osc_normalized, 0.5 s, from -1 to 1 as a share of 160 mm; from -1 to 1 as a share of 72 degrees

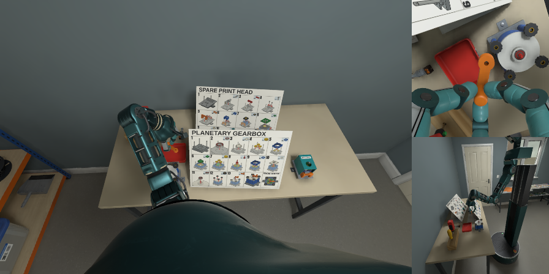R 530 39 219, 4 -3 -100, -37 93 -4, 10, tips 0 -13 152, 12 7 152, -11 7 152. Base. Camera 96 -17 861, 55 -13 -82, -23 -97 0

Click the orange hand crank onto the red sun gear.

[0.000, 0.000, 0.000, 0.000, 0.000, 0.000, 1.00, 0.000, 0.000, 0.000, 0.000, 0.000, 0.000, 0.000, 0.000, 0.000, -0.441, -0.002, 0.007]
